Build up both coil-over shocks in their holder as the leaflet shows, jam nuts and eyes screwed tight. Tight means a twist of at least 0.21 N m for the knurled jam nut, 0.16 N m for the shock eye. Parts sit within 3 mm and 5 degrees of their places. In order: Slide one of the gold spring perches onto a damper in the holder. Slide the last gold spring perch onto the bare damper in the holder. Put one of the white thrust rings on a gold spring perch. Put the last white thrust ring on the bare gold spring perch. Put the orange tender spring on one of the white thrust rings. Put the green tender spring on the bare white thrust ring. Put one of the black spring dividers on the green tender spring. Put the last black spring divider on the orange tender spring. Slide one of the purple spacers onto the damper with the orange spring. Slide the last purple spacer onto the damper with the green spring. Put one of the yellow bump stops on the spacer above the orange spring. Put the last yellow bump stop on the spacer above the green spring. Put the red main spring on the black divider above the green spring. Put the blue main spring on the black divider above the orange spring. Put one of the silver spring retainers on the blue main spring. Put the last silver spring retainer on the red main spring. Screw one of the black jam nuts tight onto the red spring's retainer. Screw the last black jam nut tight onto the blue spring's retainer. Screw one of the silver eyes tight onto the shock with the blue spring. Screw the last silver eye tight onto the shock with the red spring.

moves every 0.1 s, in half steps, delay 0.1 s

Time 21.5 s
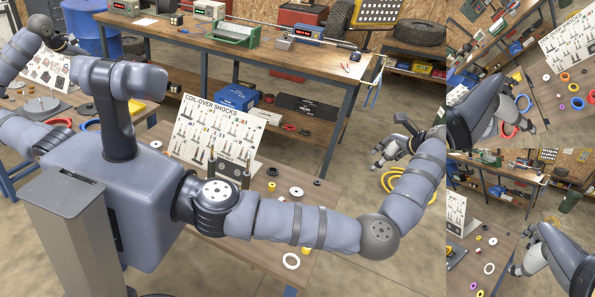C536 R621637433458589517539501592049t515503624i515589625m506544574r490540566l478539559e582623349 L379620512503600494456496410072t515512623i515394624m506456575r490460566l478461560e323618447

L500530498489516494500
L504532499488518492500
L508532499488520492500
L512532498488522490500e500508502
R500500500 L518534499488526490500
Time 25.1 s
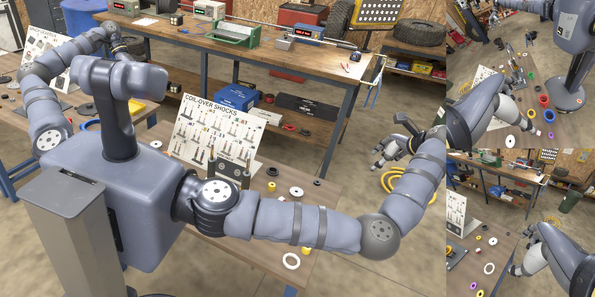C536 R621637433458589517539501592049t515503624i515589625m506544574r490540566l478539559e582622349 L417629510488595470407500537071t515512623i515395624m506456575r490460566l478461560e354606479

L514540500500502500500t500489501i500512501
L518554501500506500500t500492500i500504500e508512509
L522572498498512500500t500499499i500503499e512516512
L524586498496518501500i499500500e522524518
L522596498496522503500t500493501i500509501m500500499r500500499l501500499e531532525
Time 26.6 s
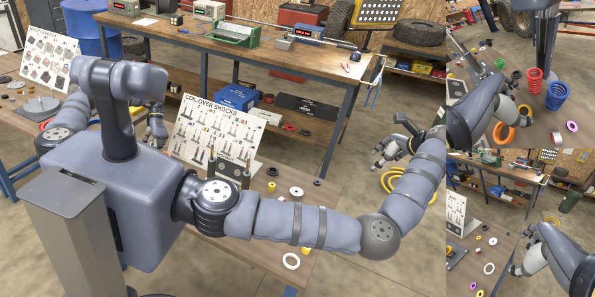C536 R621637433458589517539501592049t515503624i515589625m506544574r490540566l478539559e582622349 L431698509464590475443500582049t515497625i515410626m506456574r490460566l479461559e384632493

L510564498500508502500e536532498
L506546499e528520499
L502530500
L500514500
hold
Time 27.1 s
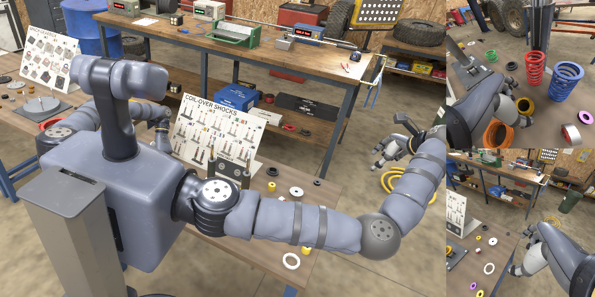C536 R621637434458589517539501592049t515503624i515589625m506544574r490540566l478539559e582622349 L433714508461589476449500586049t515497625i515410626m506456574r490460566l479461559e393641492

hold
hold
hold
L500510500
L500522500
L500530500500502500500
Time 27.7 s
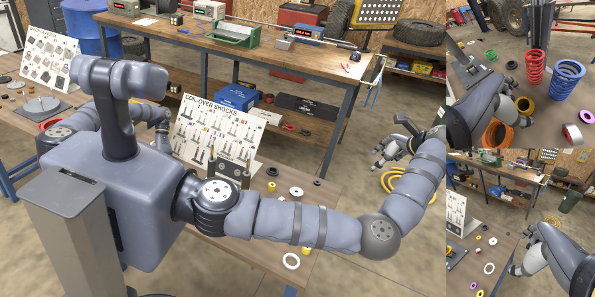C536 R621637433458589517539501592049t515503624i515589625m506544574r490540566l478539559e582622349 L433716509461589477449500586049t515497625i515410626m506456574r490460566l479461559e394642492

L500532500t500497500i500502500
L502528500i500503500
L502524500t500497500i500503500
L500512500t500497500i500503500
Lt499500500i500499500
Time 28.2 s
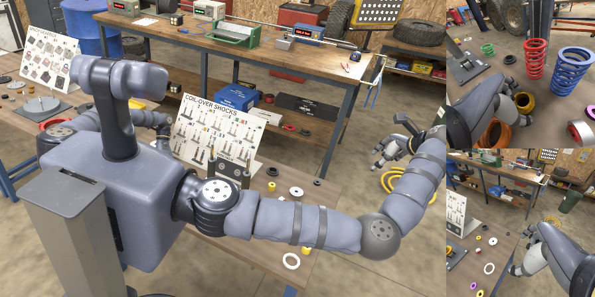C536 R621637433458589517539501592049t515503624i515589625m506544574r490540566l478539559e582622349 L434723509461589477449500586045t515495625i515413626m506456574r490460566l479461559e398647491

Lt500496500i500504500m500500499r500500499l500500499
Lt500499500i500502500m500500501r499500500l500500501
Lt500490500i500510500m500500501
Lt500499500i500501500l500500501
Lt500495499i500505499m500500498r500500498l500500498
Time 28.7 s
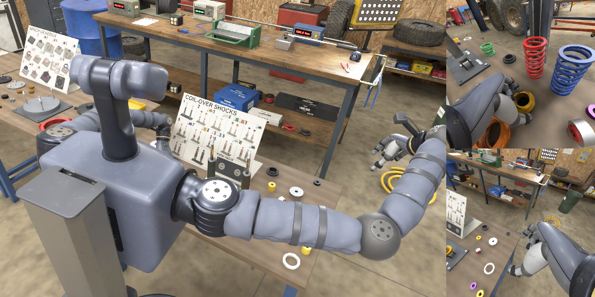C536 R621637433458589517539501592049t515503624i515589625m506544574r490540566l478539559e582622349 L434724509461589477449500586036t515489625i515419626m506456574r490460566l479461560e398647491

Lt501490499i501510499m500500497r501500497l501500497
Lt501487499i501512499m500500497
Lt501485498i501515498m500500497r500500497l501499497
Lt501484498i501515498m500500497r500500497
Lm500500497r500500497l500500498
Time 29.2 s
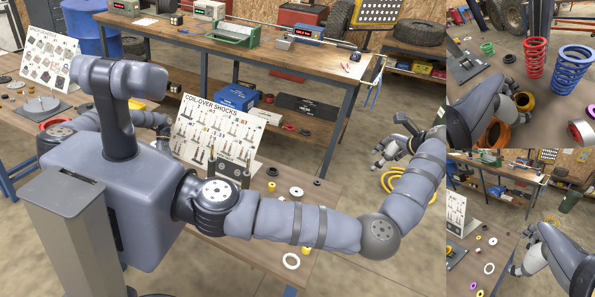C536 R621637434458589517539501592049t515503624i515589625m506544574r490540566l478539559e582622349 L433724509461589477449500586033t515487624i515420625m506456570r490460562l479460556e398647491

Lm500500497r500500497l500500498
L500500500m500500497l500500498
L500498500m500500497r500499497l500499498
L500488500
L502472498m500499497l500499498
L509446492r499499499e477464508
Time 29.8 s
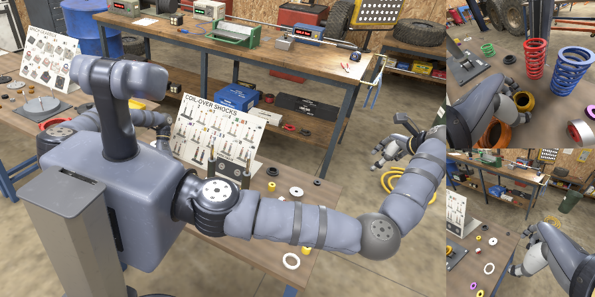C536 R621637434458589517539501592049t515503624i515589625m506544574r490540566l478539559e582622349 L434722508461589477449500586033t515487624i515420625m506456565r491459558l479459552e397646491

L520424486500498498500e473452509
L531410478e475450507
L538404473500496500500r500499499l500499499e485448507
L543404470500494500500e489450504
L547406469498492500500e494454501
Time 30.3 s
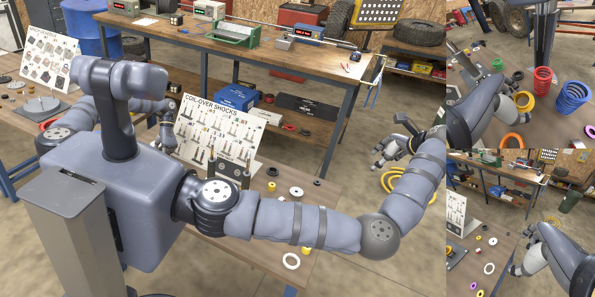C536 R621637434458589517539501592049t515503624i515589625m506544574r490540566l478539559e582622349 L441699503462589477447500585034t515487624i515420625m506455563r490458556l478458551e391634493

L549408469498492500500e502456502
L553408468500492500500
L557412467500492500500
L559414469498492500500
L564416470498492500500e534458498
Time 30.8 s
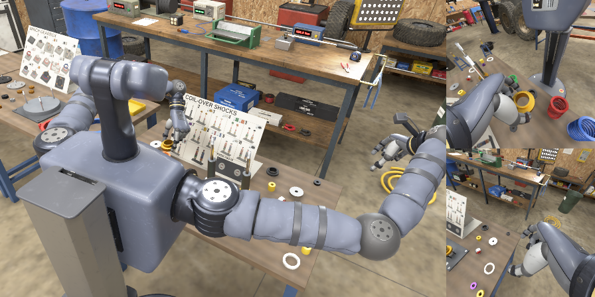C536 R621637433458589517539501592049t515503624i515589625m506544574r490540566l478539559e582622349 L456674494464589474441500581034t515487624i515420625m506455563r490458556l478458550e392622494

L568418472500492500500
L572424471500492500500
L576430472500492500500
L583436475500492500500e567468488
L590448478500494500500
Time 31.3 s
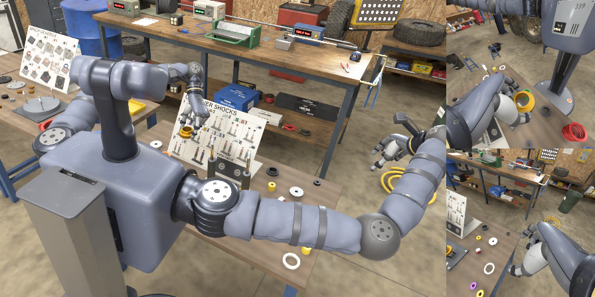C536 R621637433458589517539501592049t515503624i515589625m506544574r490540566l478539559e582622349 L476653486465589471435499576034t515487624i515420625m506455563r490458556l478458550e405612493

L590468482500496498500e584502483
L583490487500496498500
L558506494
L530512497500500500500
L510508498
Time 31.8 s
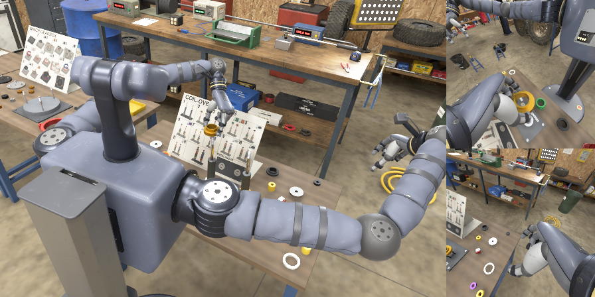C536 R621637433458589517539501592049t515503624i515589625m506544574r490540566l478539559e582622349 L497648482466589470433500574034t515487624i515420625m506455563r490458556l478458550e426611488

hold
L500500500
hold
hold
hold
hold
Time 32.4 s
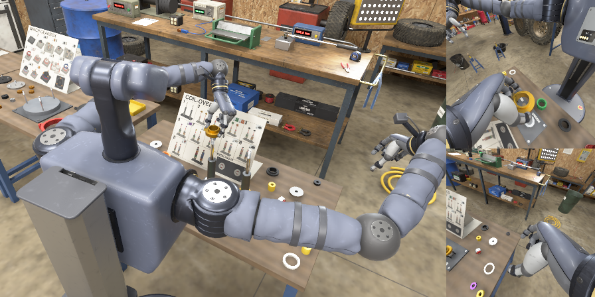C536 R621637434458589517539501592049t515503624i515589625m506544574r490540566l478539559e582622349 L498649482466589470433500574034t515487624i515420625m506455563r490458556l478458550e428612487

L498510500
L498526500
L498548500
L498564500
L498576498e495534505
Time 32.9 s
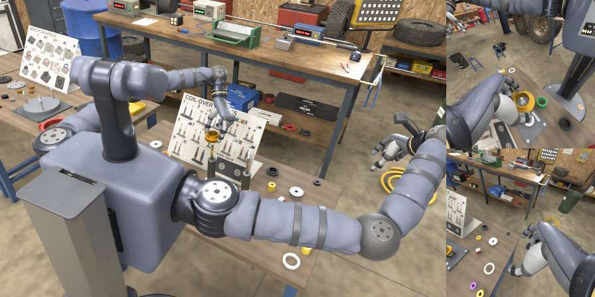C536 R621637433458589517539501592049t515503624i515589625m506544574r490540566l478539559e582622349 L498657482466589470433500574034t515487624i515420625m506455563r490458556l478458550e427616488

L500580498e498534502
L500574500e504538501
L500562500e502530500
L500542500
L500528500
